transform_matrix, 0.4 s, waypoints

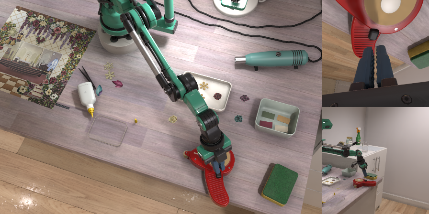R 354 415 82, 25 29 -92, -76 65 0, 4. Camera 686 422 1101, -40 -18 -90, -33 94 -4
matrix: -0.596 -0.764 0.247 0.354 -0.706 0.645 0.291 0.415 -0.381 -0.001 -0.924 0.082; gripper: 0.004

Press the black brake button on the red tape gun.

matrix: -0.622 -0.764 0.172 0.340 -0.739 0.645 0.196 0.399 -0.260 -0.005 -0.965 0.125; gripper: 0.076
